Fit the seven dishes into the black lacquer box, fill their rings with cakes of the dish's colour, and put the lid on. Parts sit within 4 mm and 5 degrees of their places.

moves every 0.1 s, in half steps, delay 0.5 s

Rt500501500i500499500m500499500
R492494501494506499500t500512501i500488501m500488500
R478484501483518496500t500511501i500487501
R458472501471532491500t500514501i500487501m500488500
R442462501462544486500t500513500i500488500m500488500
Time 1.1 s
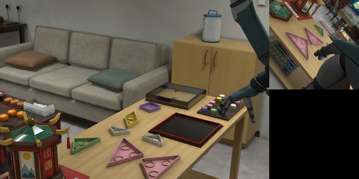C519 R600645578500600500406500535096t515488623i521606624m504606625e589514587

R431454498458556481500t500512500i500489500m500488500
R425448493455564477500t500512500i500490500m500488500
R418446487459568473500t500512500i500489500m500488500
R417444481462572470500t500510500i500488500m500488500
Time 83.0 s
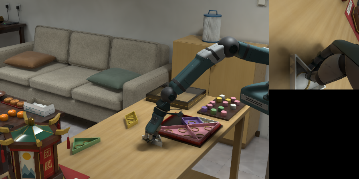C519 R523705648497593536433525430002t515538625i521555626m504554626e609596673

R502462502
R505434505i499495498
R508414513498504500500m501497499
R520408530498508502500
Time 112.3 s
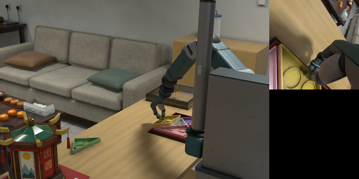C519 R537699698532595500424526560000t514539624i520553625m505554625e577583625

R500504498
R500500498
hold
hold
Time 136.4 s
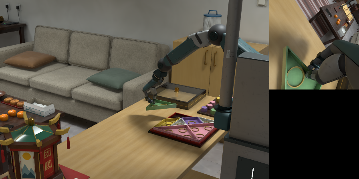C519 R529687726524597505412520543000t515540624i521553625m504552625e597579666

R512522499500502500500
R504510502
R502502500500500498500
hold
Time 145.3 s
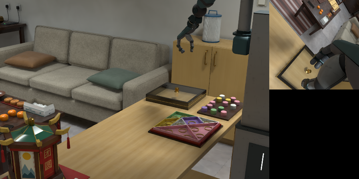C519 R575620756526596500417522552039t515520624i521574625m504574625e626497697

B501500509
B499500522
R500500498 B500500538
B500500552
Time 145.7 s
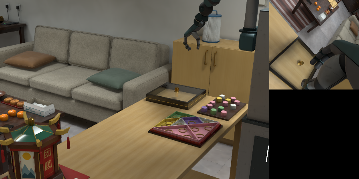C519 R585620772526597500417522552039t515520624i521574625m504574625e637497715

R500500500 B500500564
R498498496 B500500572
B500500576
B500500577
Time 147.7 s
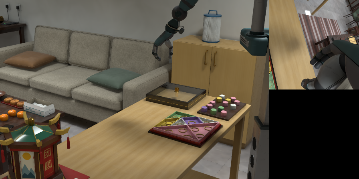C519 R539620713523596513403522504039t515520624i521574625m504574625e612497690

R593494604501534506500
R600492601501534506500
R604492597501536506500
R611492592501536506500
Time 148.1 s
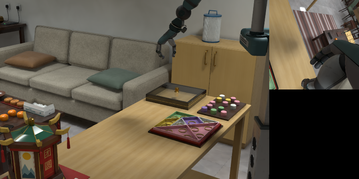C519 R546619723522597510403520515039t515520624i521574625m504574625e615495694

R617494587501536506500
R622494578503536508500
R627496572503538508500
R630502563503538506500
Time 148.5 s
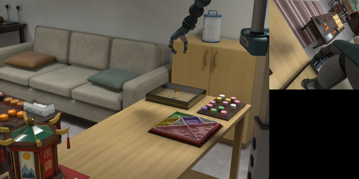C519 R564618743519598506408515537039t515520624i521574625m504574625e624491703

R632514559503538506500
R631530549503536506500
R628548542505536505500
R620568530505534505500
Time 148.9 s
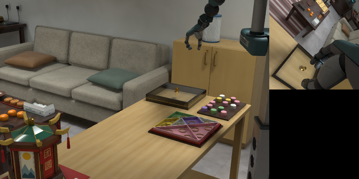C519 R587617759514599502421510560039t515520624i521574625m504574625e635487710

R611588521505530505500
R594604515502526504500
R580616511502522502500
R563626507502516502500
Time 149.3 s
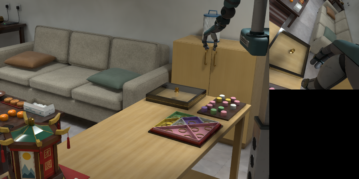C519 R612621770510600500439506579039t515520624i521574625m504574625e646486717

R549632502502512502500
R536636500502510502500
R526634499502508502500
R518630500
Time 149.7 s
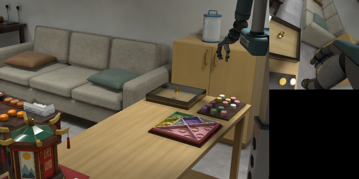C519 R632639774506600500457502590039t515520624i521574625m504574625e651497731

R512620501502502500500
R506598499
R502572500
R500540500
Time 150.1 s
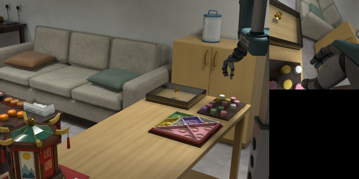C519 R641666775505600501465501594039t515520624i521574625m504574625e652521747

hold
hold
hold
R502518502
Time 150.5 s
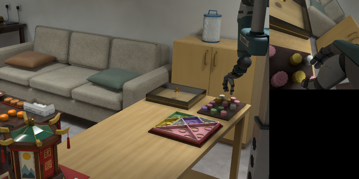C519 R643688775505600502467500594039t515520624i521574625m504574625e653546752

R503538506
R503546506
R502540504
R502524500
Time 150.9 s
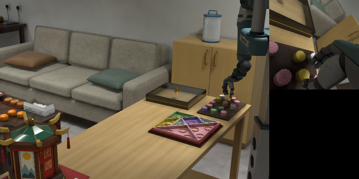C519 R643692775505600502466500594039t515520624i521574625m504574625e653551752

hold
R500500500
hold
hold
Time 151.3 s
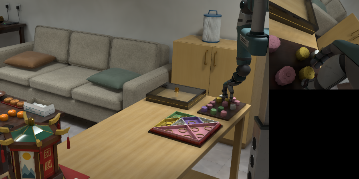C519 R643699776505600502467500594039t515520624i521574625m504574625e653557752

hold
Rt500506500i501497501m500497501
hold
Rt500506500m500497500
Ri500496500m500496500
Ri500496499m500496499
Ri500495499m500496499
hold
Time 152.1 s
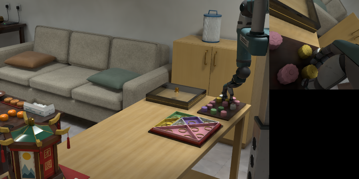C519 R643701776505600502467500594038t515521624i521574625m504573625e653560752

Rm500498500
hold
hold
hold
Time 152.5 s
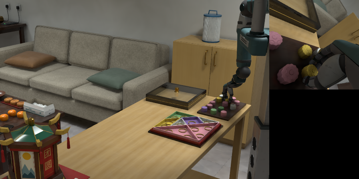C519 R643701776505600502467500594028t516526624i521569626m504569626e653560752

R500482500
R498462500
R482450498500494500500
R459452493500486498500
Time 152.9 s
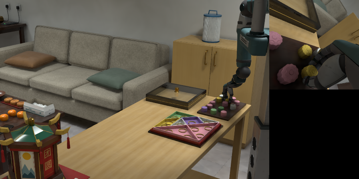C519 R643701776505600502467500594026t516526625i522566625m504567625e653560752

R422460485502474496500
R393468476501464494500
R375478464503458494500
R370484457503456494500
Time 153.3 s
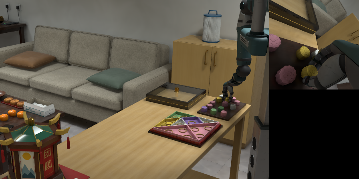C519 R643697776505600502467500594025t516526625i522566625m504567626e653557752

R371490446503454494500
R372494440503456494500
R375498430504456496500
R380498423504456496500
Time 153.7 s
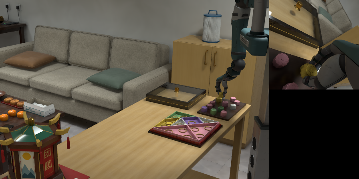C519 R629689773507600504451500587025t516526625i522566625m504567626e643548749

R386498417505456495500
R391500410505458495500
R396502403505458495500
R402502399506458497500
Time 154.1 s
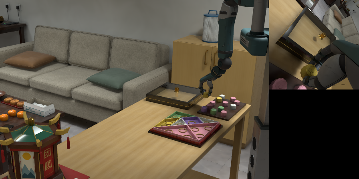C519 R604687763510599510426501568025t516526625i522566625m504567626e625545738

R409504392506458497500
R414506387506460497500
R422508382506460497500
R428512382506460497500
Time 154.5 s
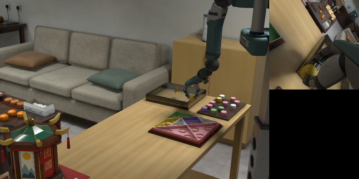C519 R581686747510598516409503542025t516526625i522566625m504567626e610545725

R440518386506464497500
R452522397504468500500
R467528425502478500500
R483530456500488500500
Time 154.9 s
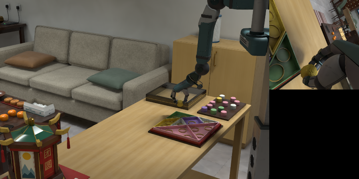C519 R563687727507597523401504514025t516526625i522566625m504567626e600547708

R494520481
hold
hold
hold
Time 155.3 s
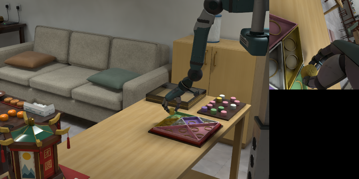C519 R550691705502596529401506488025t516526625i522566625m504567626e593551692

hold
hold
R500510502
R500520502
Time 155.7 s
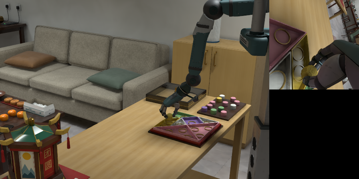C519 R548695699501596529402506483025t516526625i522566625m504567626e593555688

R500526500
R500524498
R499516494
R499504492
R499502494
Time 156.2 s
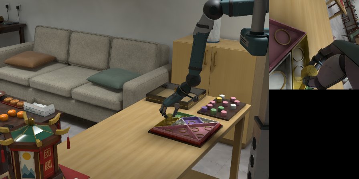C519 R548695699501596529402506483025t516526625i522566625m504567626e593556688

hold
R502502500
hold
hold
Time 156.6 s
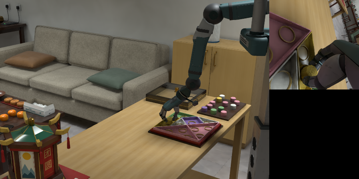C519 R548700698501596529402506483025t516526625i522566625m504567626e593561688

R500500500
Rt499494500i500507501m500507500
Rt499492500m500509500
R500498500m500508499
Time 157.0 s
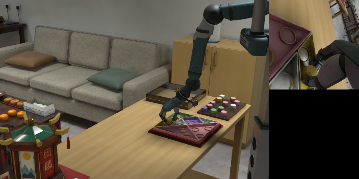C519 R548700698501596529402506483025t516526625i522566625m504567626e593561688

R500496502t500498500m500505500
R500492502
R500478502
R504468504m500499500
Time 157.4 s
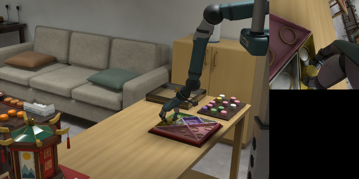C519 R548701698501596529402506483031t515524625i522569626m504570626e593561688

R524474517500504500500m500498500
R544490531500510500500
R537504526
R516508514500504500500
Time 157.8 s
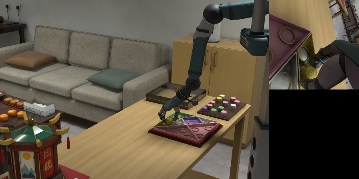C519 R548699698501596529402506483040t515520625i522573626m504576625e593560688

R505488509500502500500i499500499
R506464519500506500500
R516448552498516500500
R530448589496528500500
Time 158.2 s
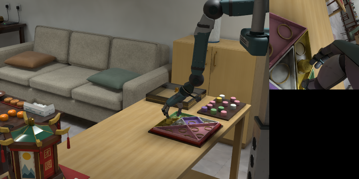C519 R554695702502596529401506487039t515520625i522573626m504574625e593555691

R544458616494536503500
R555470627494538503500
R563480628496540502500
R571486627496540502500
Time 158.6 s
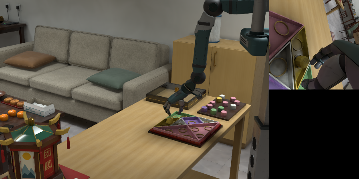C519 R555691705502596528401505490039t515520625i521573625m504574625e594552693

R581492624496542502500
R588496621494542503500
R594498614496542504500
R599500609496540504500
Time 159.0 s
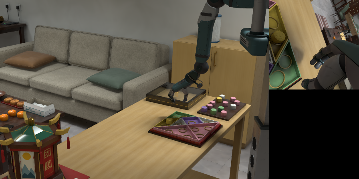C519 R564684728507597523401504515039t515520625i521573625m504574625e599544707

R606500602496540504500
R614502596496540504500
R619504589498540504500
R622506582498540504500
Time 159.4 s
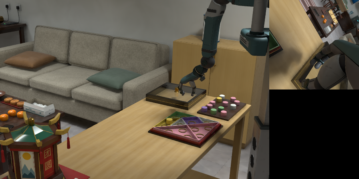C519 R580682752511598517410503543039t515520625i521573625m504574625e610542724

R626508576499540506500
R629512568499540506500
R621520556498538504500
R608528544498532504500
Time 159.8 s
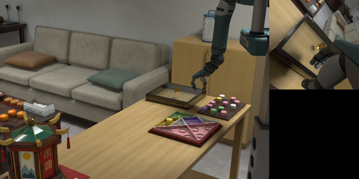C519 R601682772512599511426502567039t515520625i521573625m504574625e624542737

R571536526500520502500
R536538512
R513526505500502500500
hold
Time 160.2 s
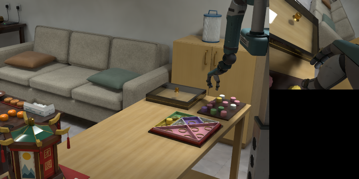C519 R625684787510599506448500585039t515520625i521573625m504574625e641544748

hold
hold
R503518506502500500500
R505536509
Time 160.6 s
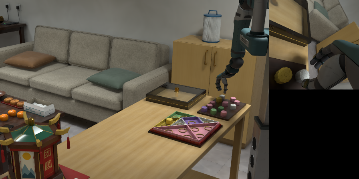C519 R637692791509599504459500591039t515520625i521573625m504574625e651551752

R505546507
R502540504
R500524500
R500508500
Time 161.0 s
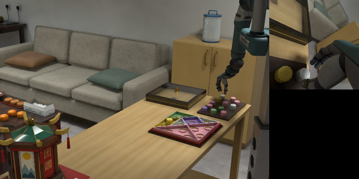C519 R637692792509599504459500591039t515520625i521573625m504574625e652552752

hold
R500500500
hold
hold
